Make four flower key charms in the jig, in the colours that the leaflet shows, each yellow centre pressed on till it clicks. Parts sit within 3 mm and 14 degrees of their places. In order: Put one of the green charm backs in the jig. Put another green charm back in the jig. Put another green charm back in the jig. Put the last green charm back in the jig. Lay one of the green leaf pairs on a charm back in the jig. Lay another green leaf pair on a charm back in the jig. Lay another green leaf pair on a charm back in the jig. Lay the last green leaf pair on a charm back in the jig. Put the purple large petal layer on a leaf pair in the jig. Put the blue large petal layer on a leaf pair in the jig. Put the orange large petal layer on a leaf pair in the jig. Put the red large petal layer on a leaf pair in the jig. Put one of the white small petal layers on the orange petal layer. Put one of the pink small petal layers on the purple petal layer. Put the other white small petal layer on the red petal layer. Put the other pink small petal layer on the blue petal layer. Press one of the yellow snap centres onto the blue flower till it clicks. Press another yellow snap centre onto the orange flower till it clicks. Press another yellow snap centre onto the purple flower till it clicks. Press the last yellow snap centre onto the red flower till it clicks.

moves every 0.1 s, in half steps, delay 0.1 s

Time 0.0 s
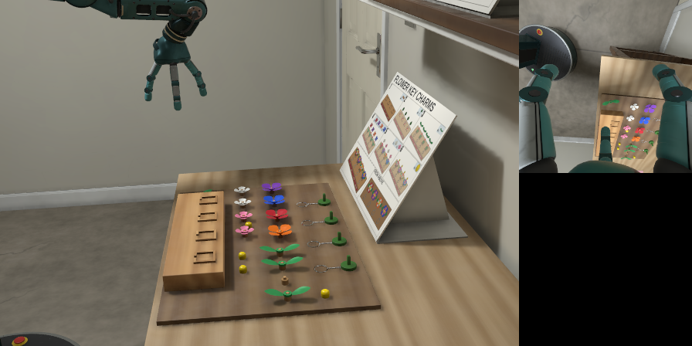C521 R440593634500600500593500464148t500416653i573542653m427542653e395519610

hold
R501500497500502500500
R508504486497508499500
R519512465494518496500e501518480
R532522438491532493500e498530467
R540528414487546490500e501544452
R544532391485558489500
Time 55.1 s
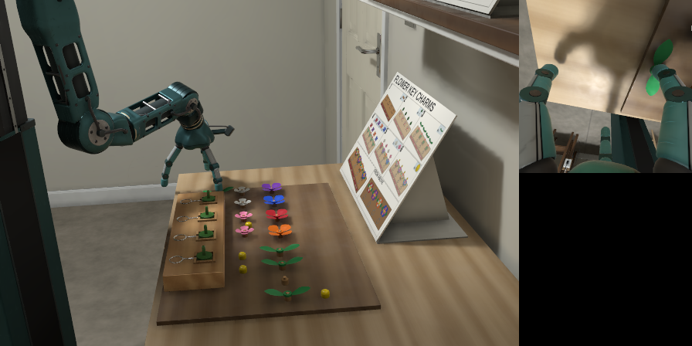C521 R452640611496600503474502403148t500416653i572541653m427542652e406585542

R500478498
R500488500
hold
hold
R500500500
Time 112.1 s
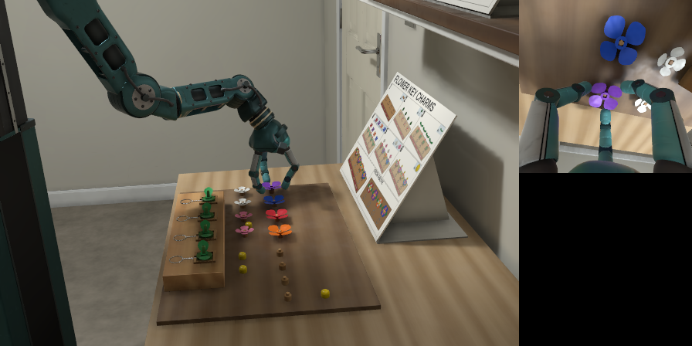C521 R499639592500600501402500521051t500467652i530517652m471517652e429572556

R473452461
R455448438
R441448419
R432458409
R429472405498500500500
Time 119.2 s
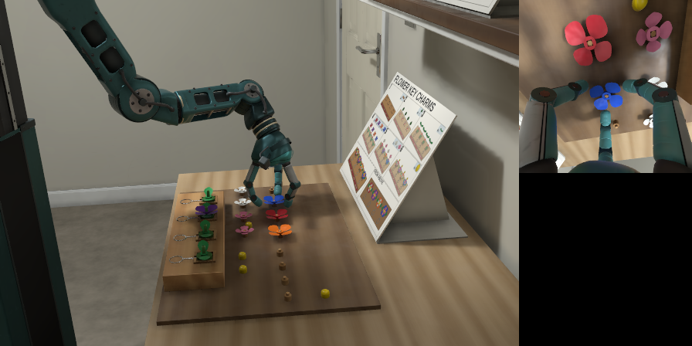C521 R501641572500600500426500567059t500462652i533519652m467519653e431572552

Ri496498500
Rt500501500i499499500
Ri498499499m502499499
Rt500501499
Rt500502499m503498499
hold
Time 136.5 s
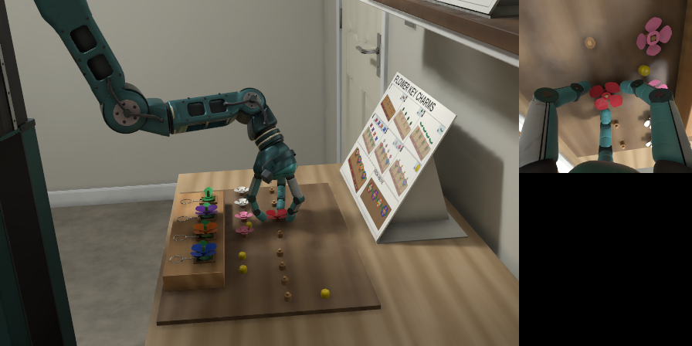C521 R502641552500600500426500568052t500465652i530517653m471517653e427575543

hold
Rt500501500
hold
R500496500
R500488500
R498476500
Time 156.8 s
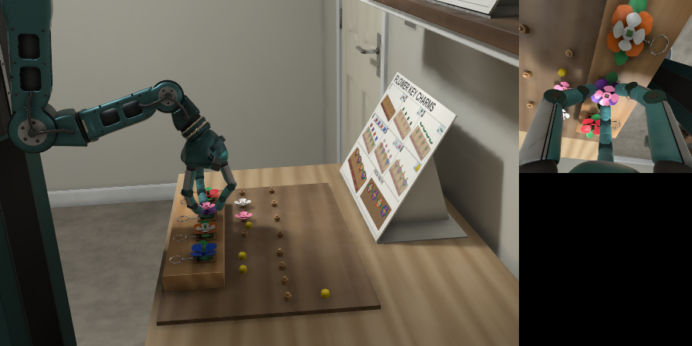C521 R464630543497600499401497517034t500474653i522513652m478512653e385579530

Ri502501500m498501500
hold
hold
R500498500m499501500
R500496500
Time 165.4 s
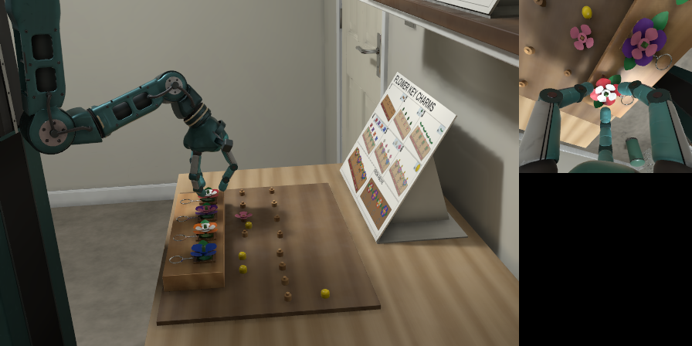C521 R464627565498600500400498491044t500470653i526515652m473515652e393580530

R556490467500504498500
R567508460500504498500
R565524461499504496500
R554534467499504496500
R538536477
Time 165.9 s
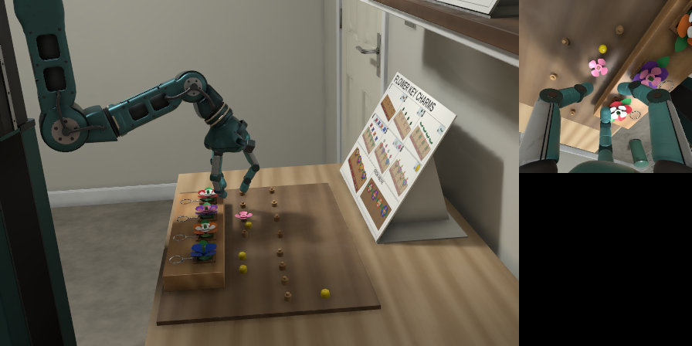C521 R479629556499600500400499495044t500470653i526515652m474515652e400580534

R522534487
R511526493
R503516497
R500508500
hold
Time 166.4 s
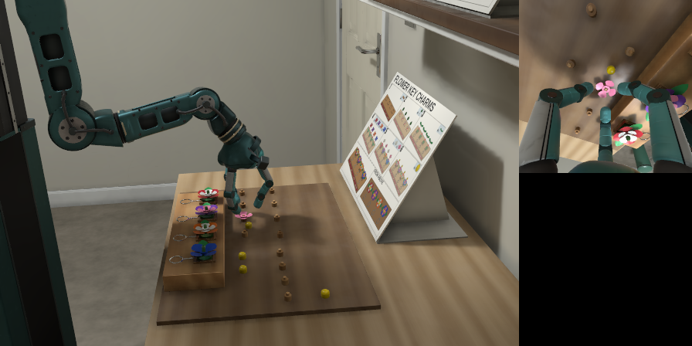C521 R483635554500600500400500495044t500470653i526515652m474515652e402580535

hold
hold
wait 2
R500506500
R500514500
R500520500
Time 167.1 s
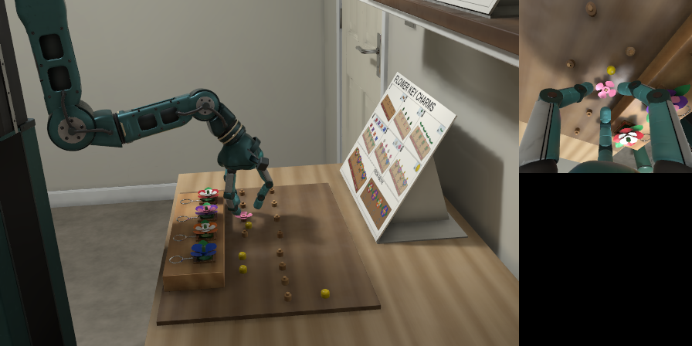C521 R483636554500600500400500495044t500470653i526515652m474515652e402580535

R500524502
R500520500
R500514500
hold
R500502500
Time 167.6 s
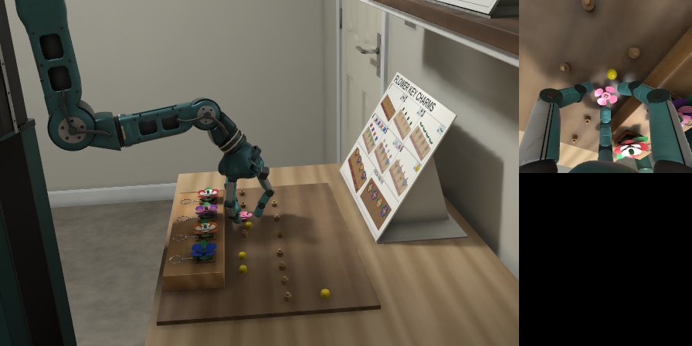C521 R483641554500600500400500495044t500470653i526515652m474515652e402580535

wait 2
Rt500506500i497498501m504498500
hold
Rt500506500i496498500m504498500
Ri495497500m504497500
Rt500503499i497498499m503499499
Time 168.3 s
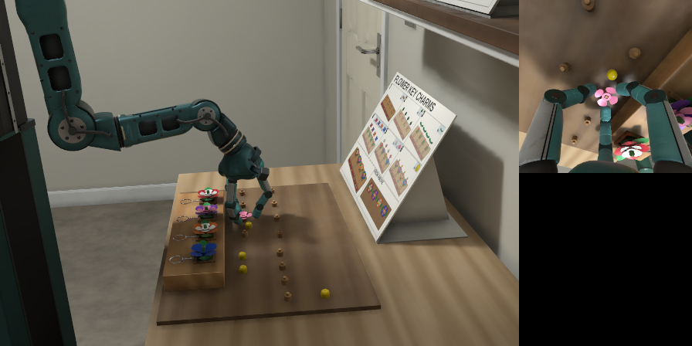C521 R483641554500600500400500495036t500475653i523513653m477513653e402580535

hold
hold
hold
Ri498499499
R500496500
R500488500500502500500
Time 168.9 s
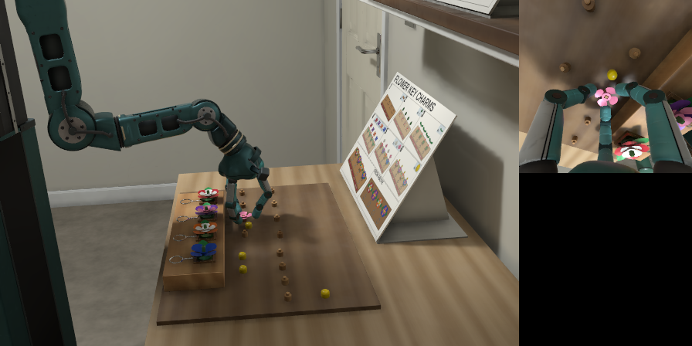C521 R483641554500600500400500495035t500475653i523513653m477513652e402580535

R500478498
R495466487500510500500
R489456470500524500500
R484450448500542500500
R479448427500558500500
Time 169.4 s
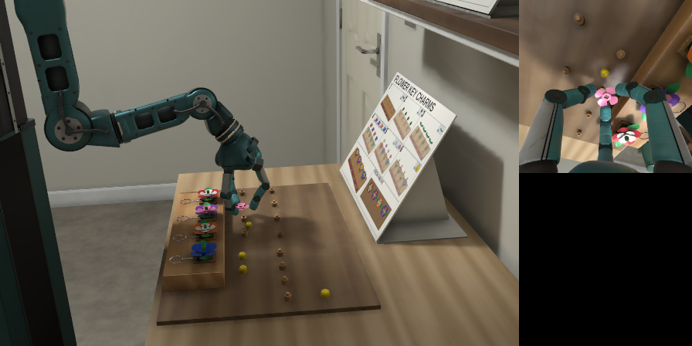C521 R481632548500600500401500512035t500475653i523513653m477513652e400580534

R472454412498570502500
R471462406498576502500
R470474404498576500500
R472486404498578500500
R470496404498578502500
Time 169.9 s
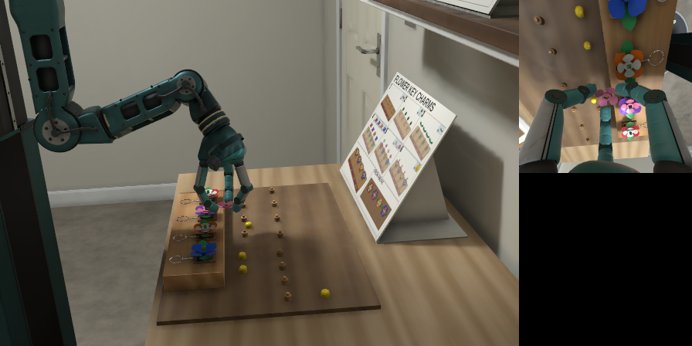C521 R474623525501600501428500569035t500475653i523513653m477513652e397580534

R472500404498578502500
R471506408498574500500
R475510415498568500500
R478516429498556502500
R484518446498542502500
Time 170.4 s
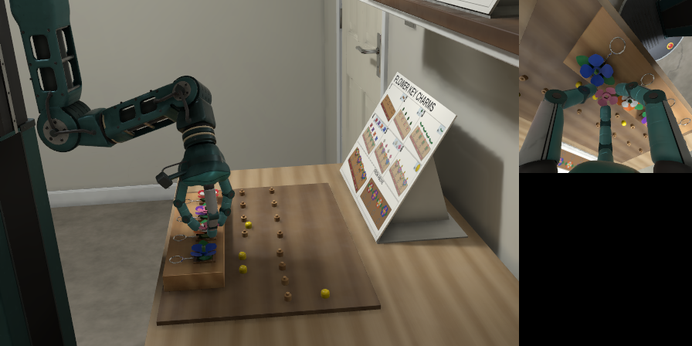C521 R467625503500600501482499598035t500475653i523513653m477513652e401580534

R490516465498528500500
R496510482498514500500
R498506492498506500500
hold
hold
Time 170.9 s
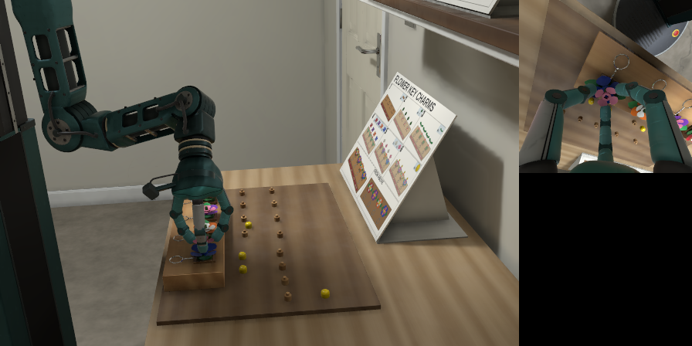C521 R466627498500600500495500600035t500475653i523513653m477513652e402580533

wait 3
R500500498500498500500
R498502498500496500500
hold
R500504500
R502506500
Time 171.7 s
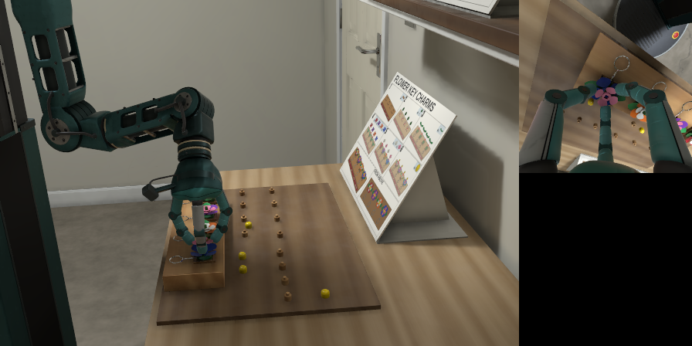C521 R466628497500600500494500600035t500475653i523513653m477513652e402580533

R500506500
R500506500
R500506500
hold
hold
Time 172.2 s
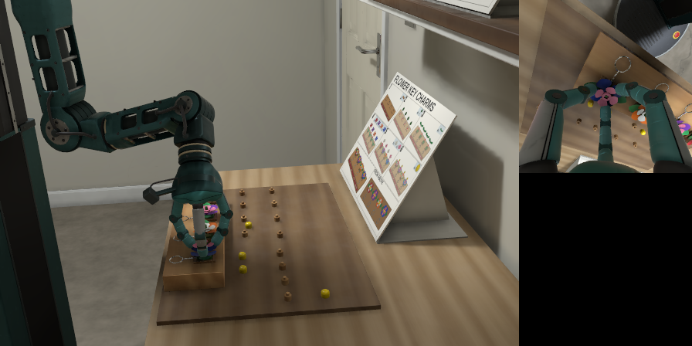C521 R466629497500600500494500600035t500475653i523513653m477513652e402580533

hold
Rt500501499i499499499m501499499
Rt500499500i499500500m501500500
Ri501501500m499501500
Rt500498500i502501500m498501500
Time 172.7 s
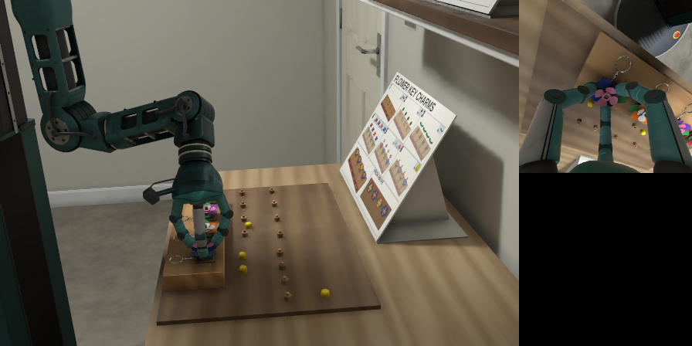C521 R466629497500600500494500600036t500474653i523513653m477513652e402580533

Rt500498500i502501500m498501500
Rt500497500i503502500m497502500
Rt500496500
Rm499501500
hold
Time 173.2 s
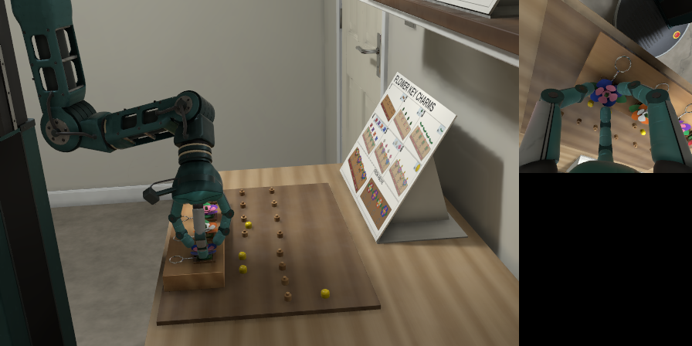C521 R466629497500600500494500600044t500470653i526515653m474515652e402580533

hold
R500498500
R500494500
R500490500
R500484500
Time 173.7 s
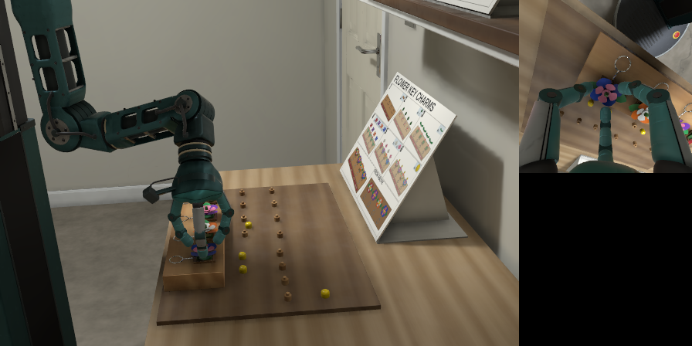C521 R466629497500600500494500600045t500469653i527515653m474515652e402580533

R500482500
R500484500t500501500
hold
R500496500
hold
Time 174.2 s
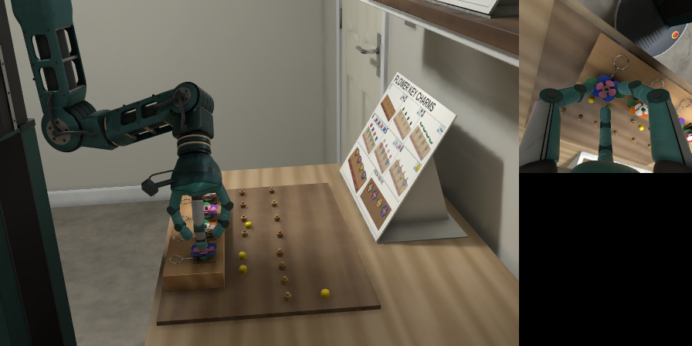C521 R466625497500600500494500600044t500470653i527515653m474515652e402580533

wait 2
Rt500497501i502501501m498501501
Rt500484504i513508504m487508504
Rt500465504i530517504m470517504
Rt500456500i540523500m461522500
Rt500464497i535520496m465520496
Rt500478495
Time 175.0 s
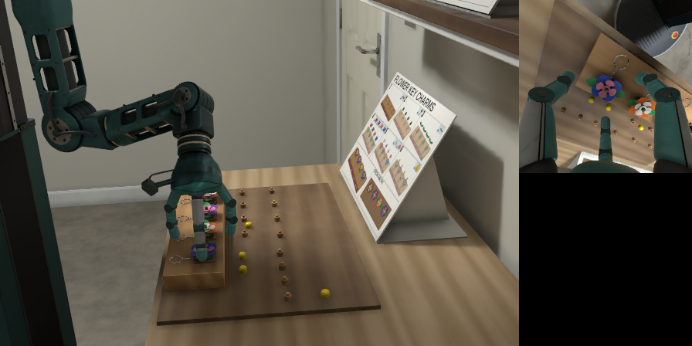C521 R466625497500600500494500600130t500426656i564537656m437536655e402580533

Rt500488497
hold
hold
hold
Rt500512500i495497500m505497500
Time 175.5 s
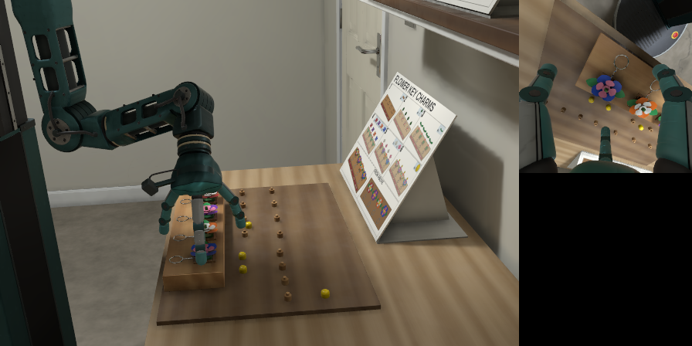C521 R466625497500600500494500600148t500414652i573542653m428542652e402580533

R502500500500502502500t500514500i490495500m510494500
R508500498500506502500i490494500m510494500
R512500499500510502500t500508499i491495499m510494499
R515500501500512502500t500505500i491495500m510494500
R517500502498514502500t500505500i491495500m510494500
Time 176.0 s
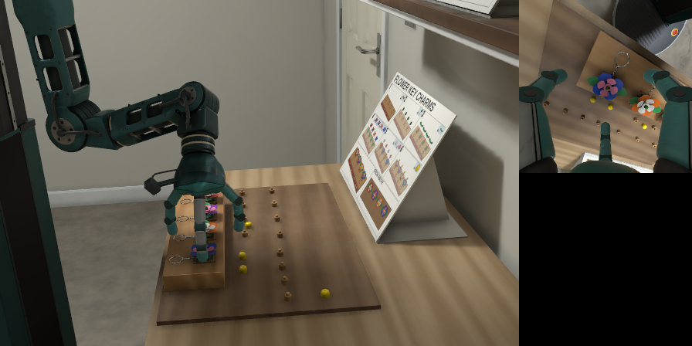C521 R468625497499600500499500600120t500431652i559534653m442534652e406580532

R516500500499516504500t500505500i490494500m511494500
R516498500499514504500t500507500i490494500m510494500
R516500500501514504500t500508500i490494500m510494500
R516500500498514502500t500508500i490494500m511494500
R518500500498516502500t500508500i490494499m510494496
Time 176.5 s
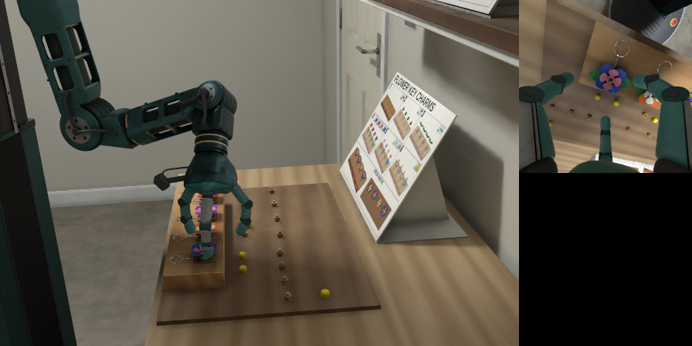C521 R472625497496600500513501599090t500441653i545526653m457525652e413579531

R516500500499516504500t500508500i490494494m510494491
R516500500499514504500t500509500i490494489m510494486
R516500500498514502500t500510500i489494486m510494488
R516498500498514502500t500512494i490494489m510494492
R516498500499514504500t500512489i490494494m510494497
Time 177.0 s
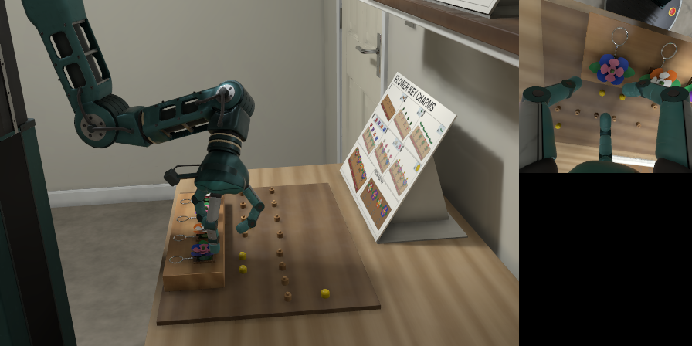C521 R476625498493600499526503597055t500456652i528516639m473515638e421577529

R516500500499514504500t500512486i491495498m506497499
R518500500498516502500t500511489i495497499m505497499
R516500500498516502500t500510494i495497500m504498500
R516500500498514502500t500508498i497498500
R516502500499512504500t500506499
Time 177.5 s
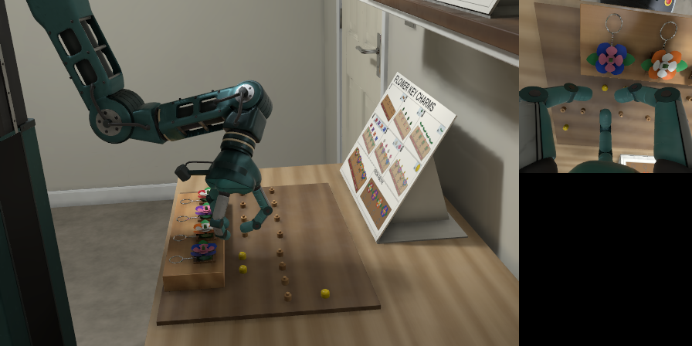C521 R480625498490599499537505593032t500472637i520511637m481511636e427575528

R515504501498512502500t500505500
R513516501500510502500t500502499
R508530500500508502500t500503499i497498498m503498498
R504542499t500502500i500500499m500500499
R502548500t500501500i498499499m502499499
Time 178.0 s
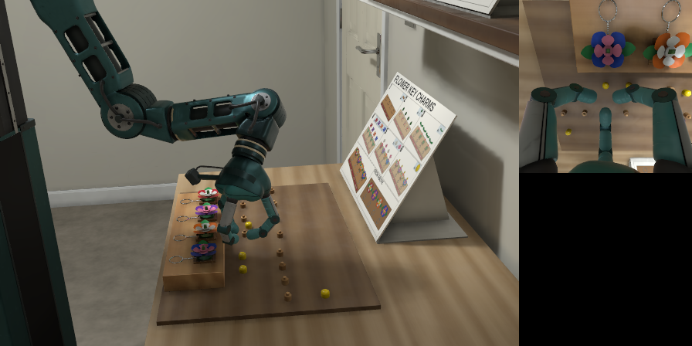C521 R483631498487599500545506589023t500478636i516509636m484509636e434573527

R500550500t500501501i501501501m499501501
R500542500
R500528500
R500516500
hold
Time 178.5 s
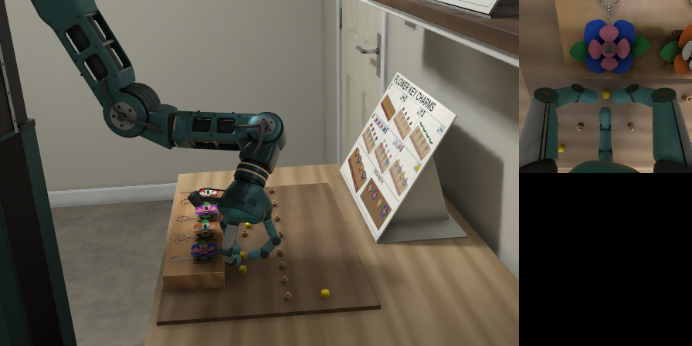C521 R483640498487599500545506589024t500479637i517510636m483510636e435572527

R500502500
hold
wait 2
R500506502
R502514502
R502522502
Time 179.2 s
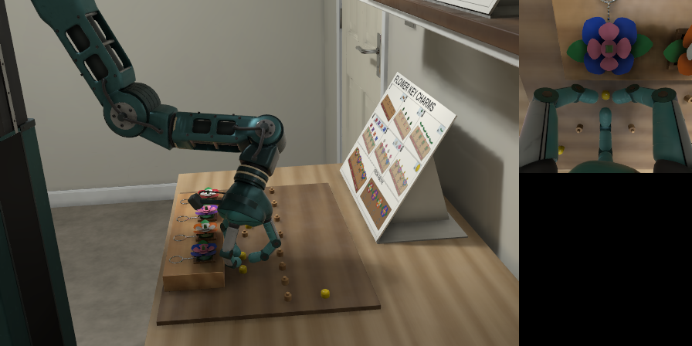C521 R483642498488599500545506589024t500479637i517510636m483510636e435572527

R502526500
R500522500
R500514500
R500506500
hold
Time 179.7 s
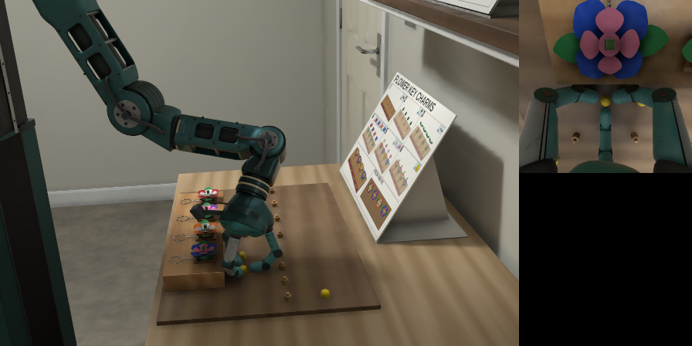C521 R484646498488599500545506589024t500479637i517510636m483510636e437571526

hold
Rt500503500i498499500m502499500
Rt500505500i496498500m504498500
Rt500505500
Rt500505500i496497500m504497500
Rt500504500i496497500m504497500
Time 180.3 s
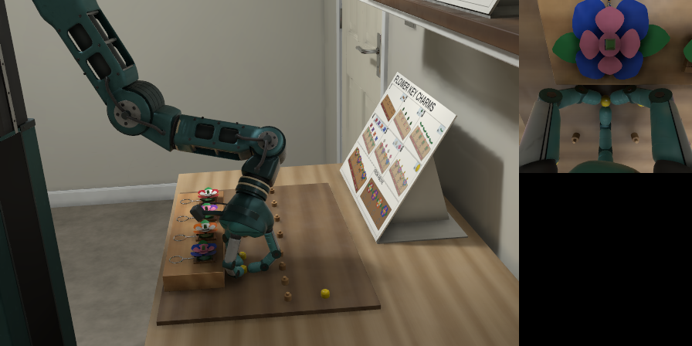C521 R483646498488599500545506589015t500485637i514508637m486508637e437571526

Rt500504500i496497500m504497500
Rt500500499i499500499m501500499
Rt500502498i496498497m503498497
Rt500504496i493496494m507496494
Rt500506496i491495494m508495494
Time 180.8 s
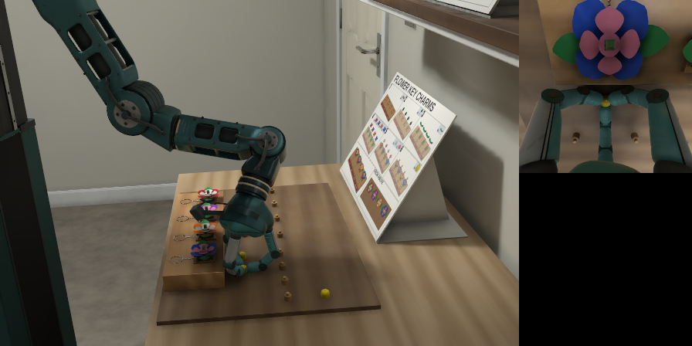C521 R483646498488599500545506589010t500487636i512507636m488507636e437571526

hold
hold
hold
R500498500
R500494500
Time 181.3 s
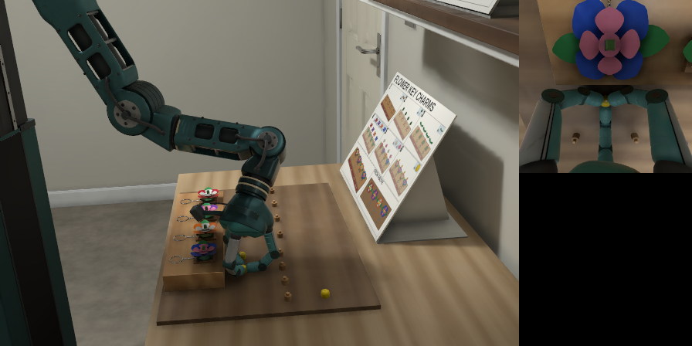C521 R483646498488599500545506589009t500487636i511507636m489506636e437571526

R500484500
R500472500
R498460500
R496452501500500498500
R485450499499500496500
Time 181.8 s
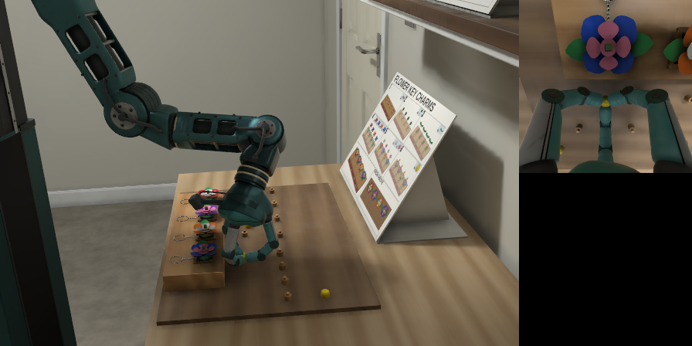C521 R483638498488599499545506589009t500487636i511507636m489506636e434572527

R469452499501500494500
R447462500502500491500
R433472501501502487500
R433488501501502487500
R445498500500500490500
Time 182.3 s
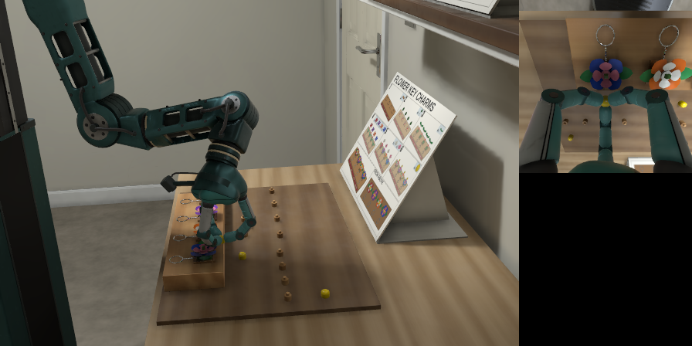C521 R471630498498600500546501589009t500487636i511507636m489506636e417578530

R467504499
R484506500500500498500
hold
hold
hold
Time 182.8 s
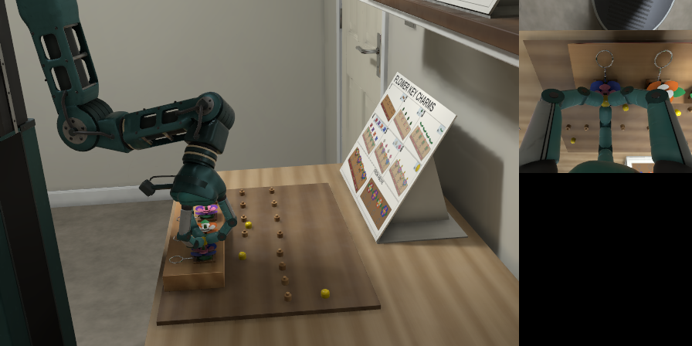C521 R466630498500600500546500589009t500487636i511507636m489506636e411579531

hold
hold
hold
hold
R498502500
R498504500
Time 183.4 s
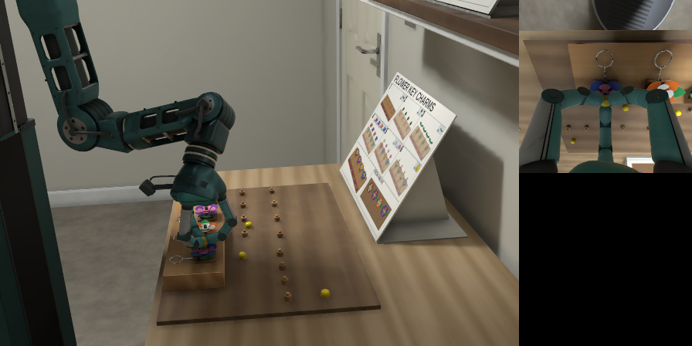C521 R466631498500600500546500589009t500487636i511507636m489507636e411579531

R498506500
R500506500
R500506500
R500506500
R500506500t500504498m508495494
